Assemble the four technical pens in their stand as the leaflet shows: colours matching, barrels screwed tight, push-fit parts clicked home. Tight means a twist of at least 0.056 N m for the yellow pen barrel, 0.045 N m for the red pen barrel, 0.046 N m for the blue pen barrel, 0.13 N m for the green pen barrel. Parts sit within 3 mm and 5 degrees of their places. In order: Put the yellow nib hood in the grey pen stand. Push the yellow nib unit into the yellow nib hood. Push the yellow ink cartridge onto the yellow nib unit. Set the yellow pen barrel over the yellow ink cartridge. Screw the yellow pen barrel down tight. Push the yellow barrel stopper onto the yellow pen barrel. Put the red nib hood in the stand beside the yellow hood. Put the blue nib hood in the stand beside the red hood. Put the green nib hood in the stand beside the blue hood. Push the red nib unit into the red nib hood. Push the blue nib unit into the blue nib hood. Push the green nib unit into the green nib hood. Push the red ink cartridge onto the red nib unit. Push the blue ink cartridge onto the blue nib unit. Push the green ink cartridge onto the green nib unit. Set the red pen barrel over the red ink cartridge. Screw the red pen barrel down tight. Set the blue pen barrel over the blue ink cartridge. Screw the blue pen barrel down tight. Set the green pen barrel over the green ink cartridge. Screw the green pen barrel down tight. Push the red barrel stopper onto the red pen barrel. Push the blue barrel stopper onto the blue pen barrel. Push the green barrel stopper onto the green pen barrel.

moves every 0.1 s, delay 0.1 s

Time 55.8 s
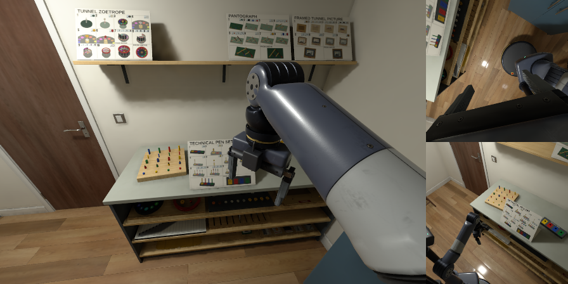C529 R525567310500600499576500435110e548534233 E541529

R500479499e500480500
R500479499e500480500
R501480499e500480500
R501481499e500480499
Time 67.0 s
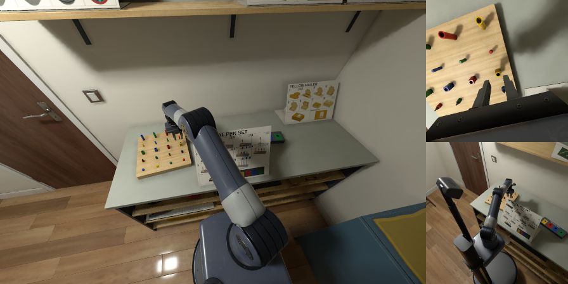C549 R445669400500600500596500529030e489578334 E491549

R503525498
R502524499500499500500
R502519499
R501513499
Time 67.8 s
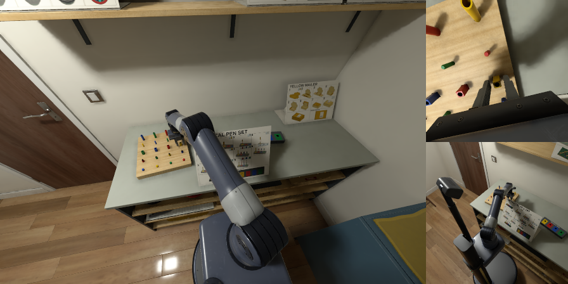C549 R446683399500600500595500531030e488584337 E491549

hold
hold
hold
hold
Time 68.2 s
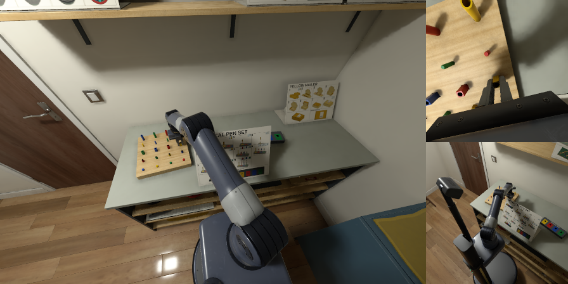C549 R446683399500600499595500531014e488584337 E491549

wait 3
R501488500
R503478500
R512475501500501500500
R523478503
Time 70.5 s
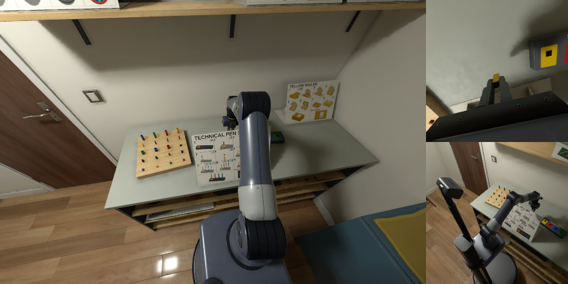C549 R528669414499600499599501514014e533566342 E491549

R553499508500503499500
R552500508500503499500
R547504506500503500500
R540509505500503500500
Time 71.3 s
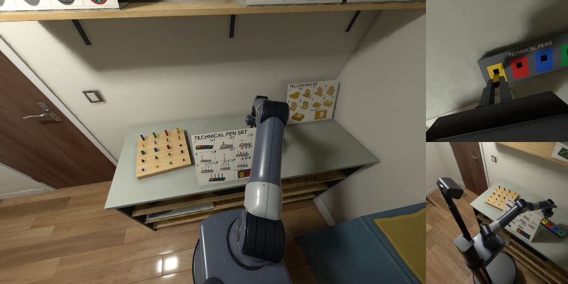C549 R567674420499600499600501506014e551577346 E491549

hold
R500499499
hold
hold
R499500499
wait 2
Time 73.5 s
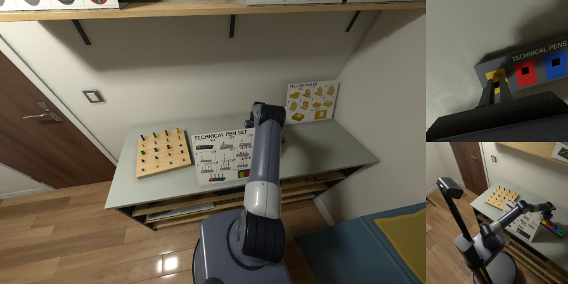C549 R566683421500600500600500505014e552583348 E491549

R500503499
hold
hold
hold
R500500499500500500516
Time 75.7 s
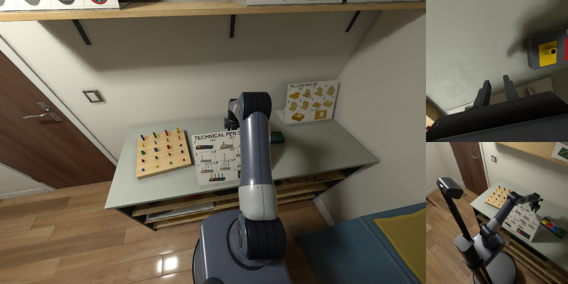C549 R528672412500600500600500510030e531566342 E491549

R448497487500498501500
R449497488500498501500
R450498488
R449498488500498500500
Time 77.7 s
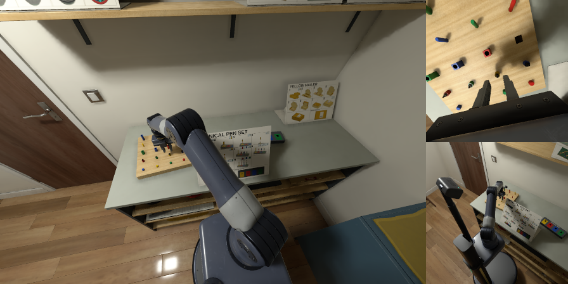C549 R431674379500600500598500521030e481573325 E491549

hold
hold
R501499499
hold
R502499499
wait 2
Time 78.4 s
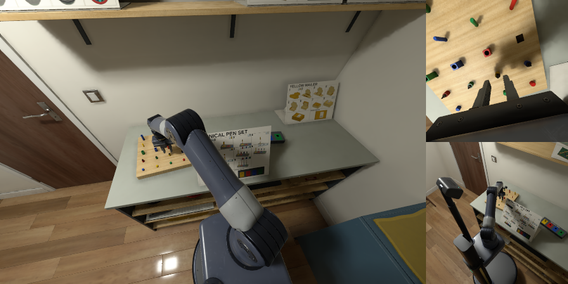C549 R431675379500600500598500521030e481573325 E491549

hold
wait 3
R501506499
R502514499
R502517500
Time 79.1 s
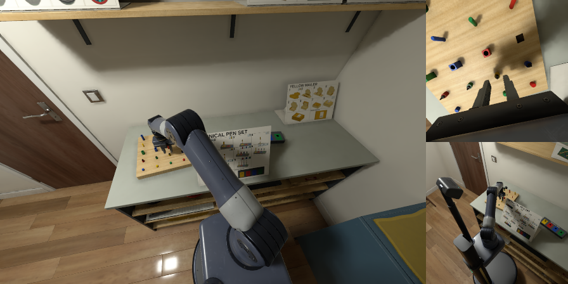C549 R432676379500600500598500521030e481573325 E491549

R501516500
R501513499
R501510499
hold
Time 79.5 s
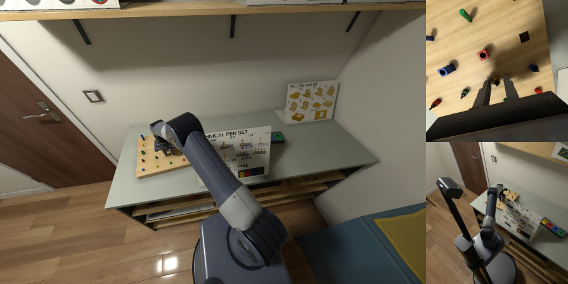C549 R432684379500600499598500521030e479577327 E491549

R501500499
R501499499500500500470
hold
hold
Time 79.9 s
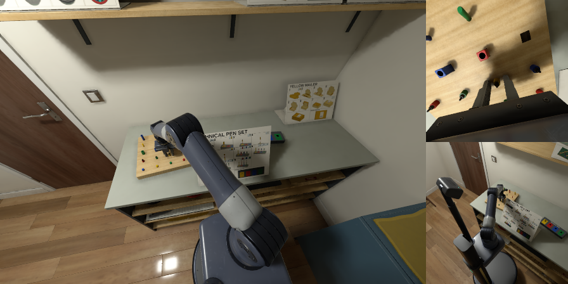C549 R432685379500600499598500521026e479578327 E491549

hold
hold
hold
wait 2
R501488499
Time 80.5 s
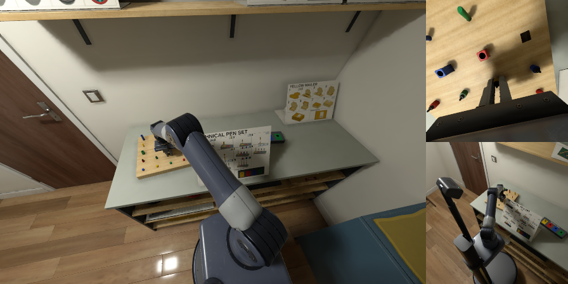C549 R432685379500600499598500521013e479578327 E491549

R501478500
R502472501
R505473504
R515477515
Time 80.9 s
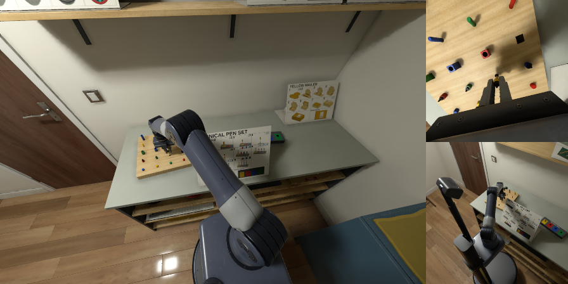C549 R432676379500600500598500521013e481574326 E491549

R527483526500501500500
R539490528500502500500
R548495524500502500500
R552497519501502500500
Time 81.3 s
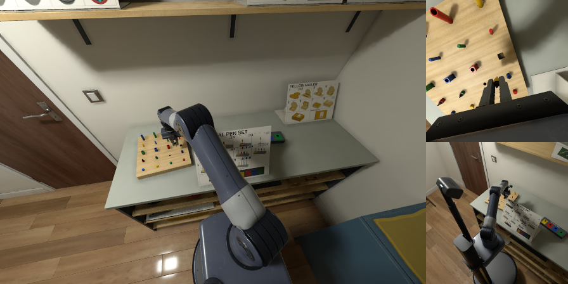C549 R442670389500600499598500520013e488571329 E491549

R554496516501502500500
R554497514
R555497514500502499500
R554497513
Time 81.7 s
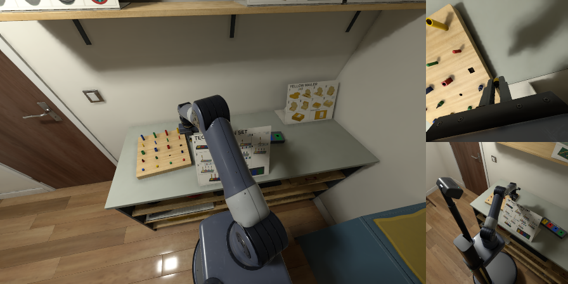C549 R468669398500600500599500517013e499565333 E491549

R554497512500502500500
R554498511
R555497511500502500500
R555496511
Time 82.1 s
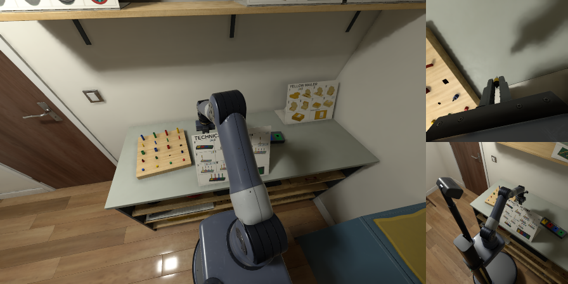C549 R492668404500600500599500514013e512563336 E491549

R555497511500502499500
R555498511
R554498511500501500500
R554497511500502500500
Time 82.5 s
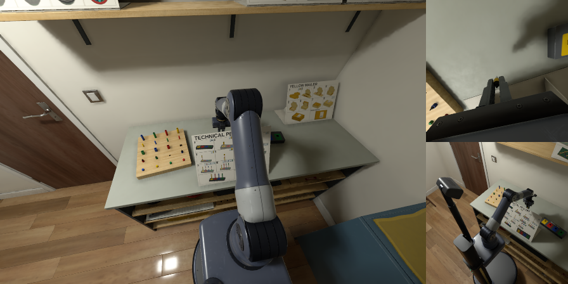C549 R516667409500600500599500512013e524562338 E491549

R554497511
R554497511500502499500
R554498510
R553499511500502500500
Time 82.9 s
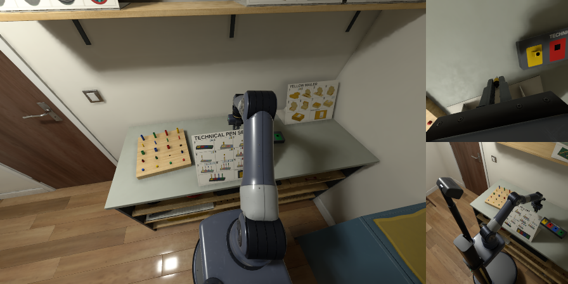C549 R539666415500600499600500509013e536565341 E491549

R552500511500502500500
R548504510
R541508508501501499500
R526511505
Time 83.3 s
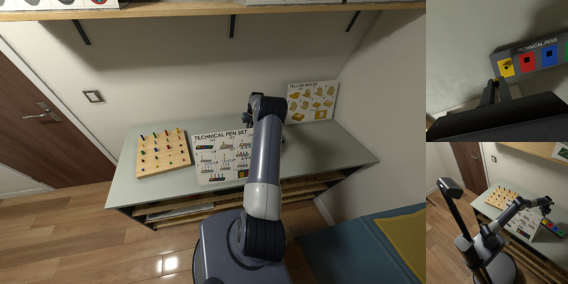C549 R561668420500600499600500507013e547572344 E491549

R513511502501501500500
R504507500
hold
hold
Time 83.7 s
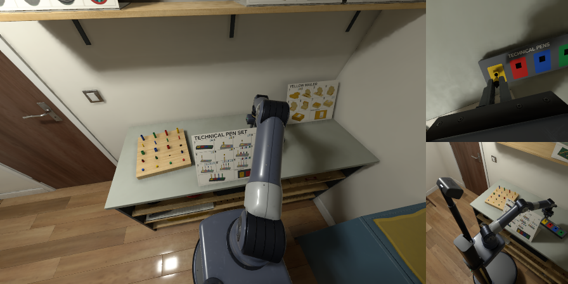C549 R566672421500600500600500506013e551576345 E491549

hold
R500499499
hold
hold
R499499499
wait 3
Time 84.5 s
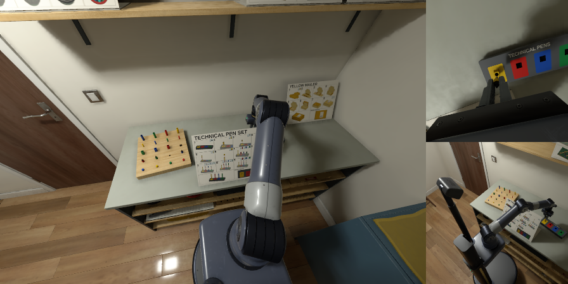C549 R566672421500600500600500506013e551576346 E491549

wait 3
R500502499
R500505499
R500509499
R500511499
R500512499
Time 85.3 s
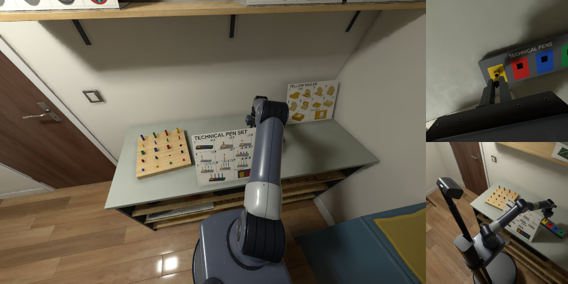C549 R566674421500600500600500506013e551578346 E491549

R500511499
R500509499
R500506500
R500506500
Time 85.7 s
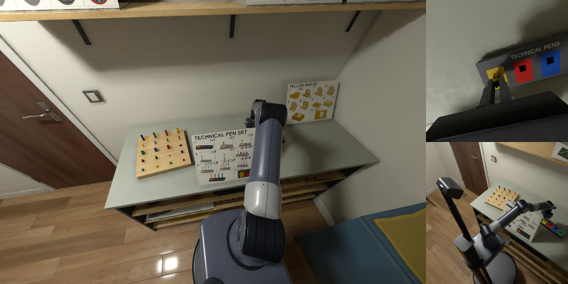C549 R566679421500600500600500506013e551580347 E491549

R500506499
R500508498
R500510498
R499510498499500500500
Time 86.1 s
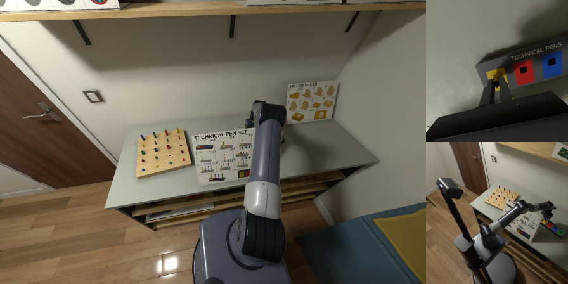C549 R566680422500600501600500506013e552581348 E491549

R500508499
R500504499
R500500498
R500496499
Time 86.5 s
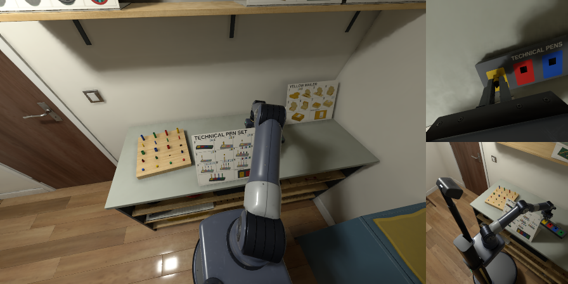C549 R566680421500600500600500506013e551582348 E491549

R500494499
R500494499
hold
R500498499
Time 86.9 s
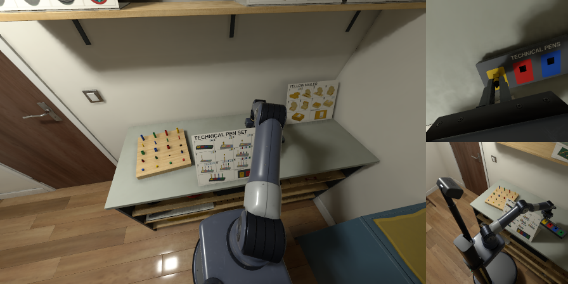C549 R566679421500600500600500506013e551581347 E491549

hold
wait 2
R500501499
R500504499
R500504499
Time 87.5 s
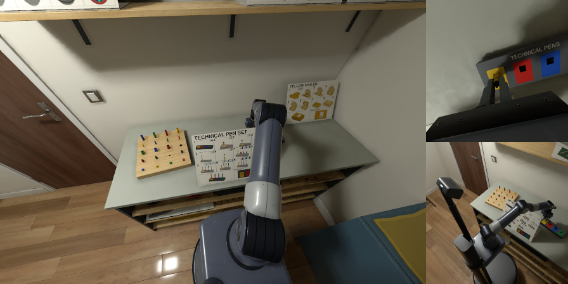C549 R566679421500600500600500506013e551580347 E491549

R500502499500500500518
hold
hold
hold
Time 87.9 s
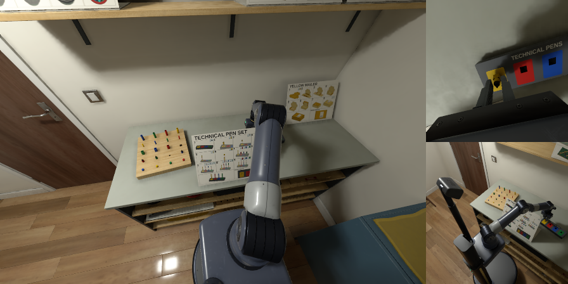C549 R566680421500600500600500506021e551581348 E491549

hold
hold
R500490499
R499480499
R498475499
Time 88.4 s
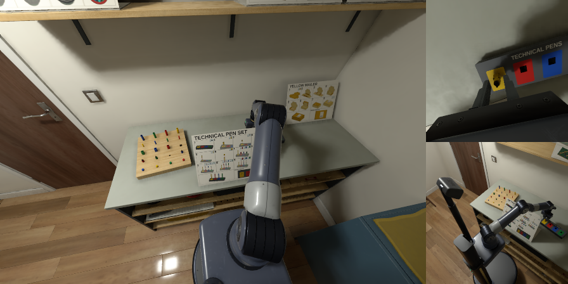C549 R566680421500600499600500506031e551580347 E491549

R494476498
R482480498501499500500
R470486496502498500500
R461491495502498500500
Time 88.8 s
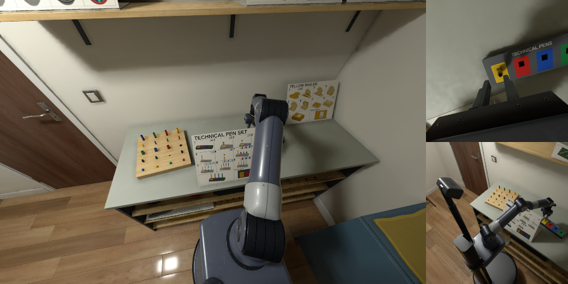C549 R564670421500600500600500506031e549574345 E491549

R456495495502498500500
R453498495503497500500
R451499494503497501500
R451499494502497501500
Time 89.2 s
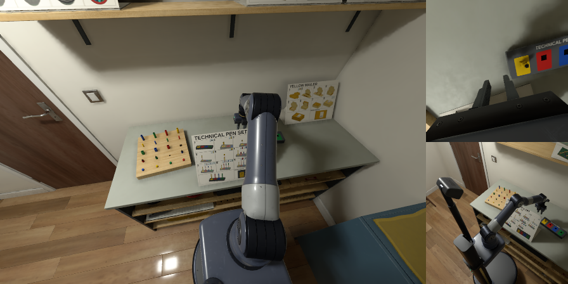C549 R543667419500600504599499510031e539567342 E491549

R451500495502497501500
R450500495503497501500
R451500494503497501500
R450500494502497501500
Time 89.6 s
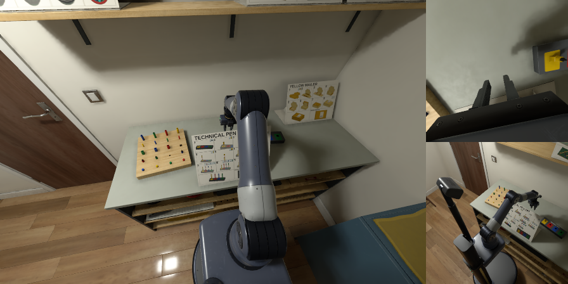C549 R522667416499600508599500515031e528564340 E491549

R451500495502497501500
R455500495502497500500
R462500495502498500500
R472499497502499501500
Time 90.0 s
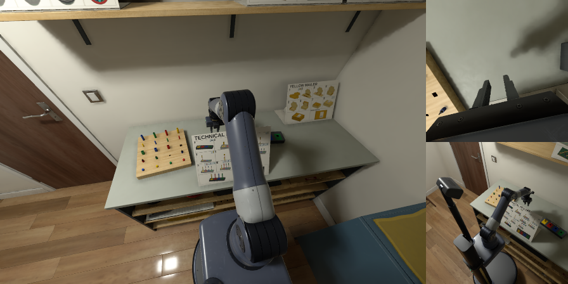C549 R500668414498599511598500519031e518563338 E491549

R484499498501499501500
R493499498
hold
hold
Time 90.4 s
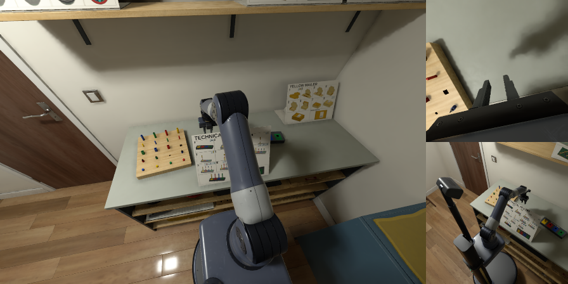C549 R492668413498599512598500520031e514564337 E491549

hold
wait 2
R502500499
hold
hold
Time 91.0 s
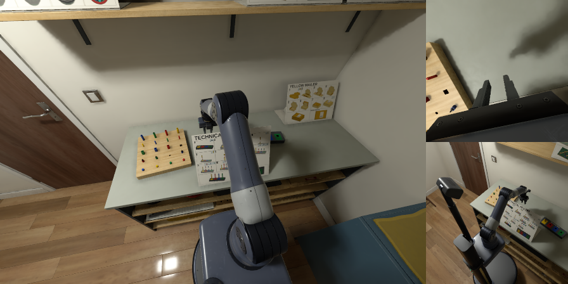C549 R492668413497599512598500520031e514564337 E491549

hold
B500504500
B499516500
B498531500
B497543500
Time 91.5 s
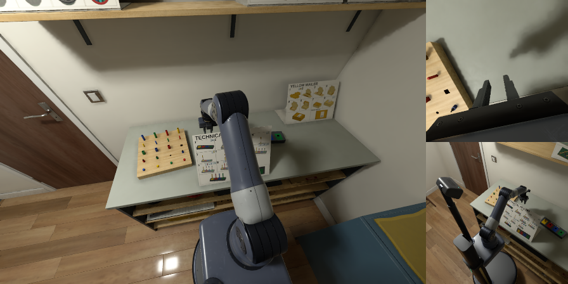C549 R491668413497599512598500521031e512564337 E491549

R498499499 B496551500
B496552500
B497547500
B498537500
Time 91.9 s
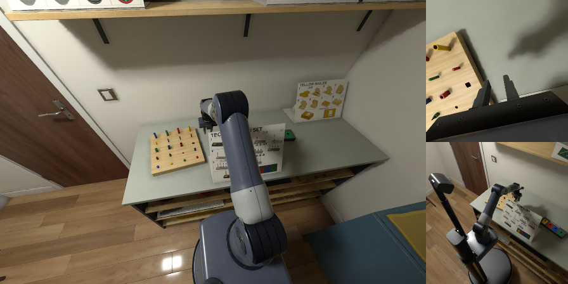C549 R492668413497599512598500521031e514564337 E491549

B498523500
hold
hold
hold
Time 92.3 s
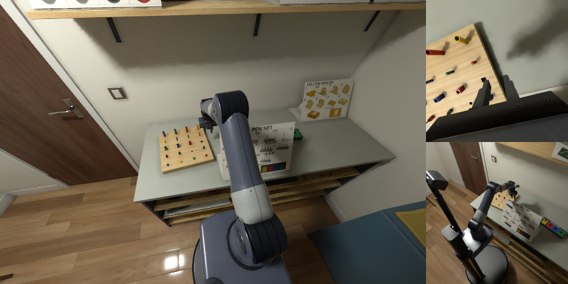C549 R492668413498599512598500520031e515564337 E491549

hold
hold
hold
hold
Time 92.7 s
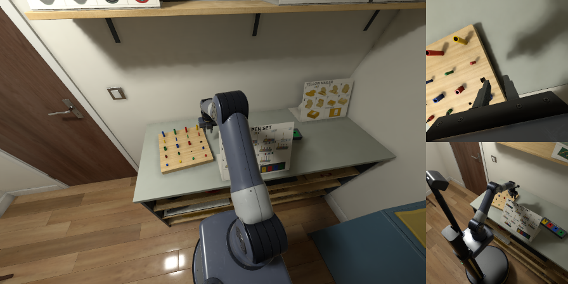C549 R492668413497599512598500520031e514564337 E491549

R492491498500498500500
R482484497501496500500
R468487496502494500500
R456494496501492501500
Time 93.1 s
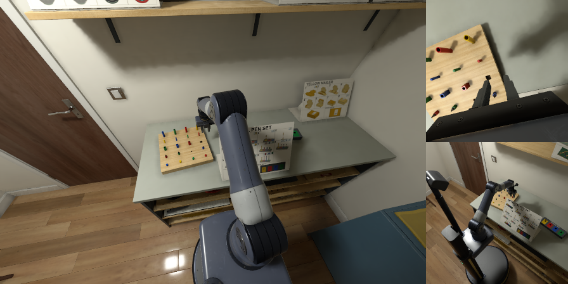C549 R488664412497599513597500523031e512562336 E491549

R448500495501490501500
R447502494502490501500
R445503493502490501500
R445503494502489501500
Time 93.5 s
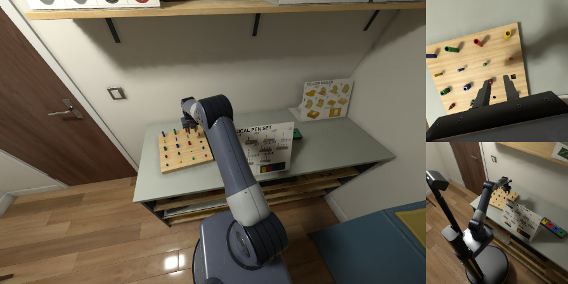C549 R463664410494599514592500538031e502566334 E491549

R446504494502489501500
R446504494502490501500
R447505494502490501500
R449507495502490502500
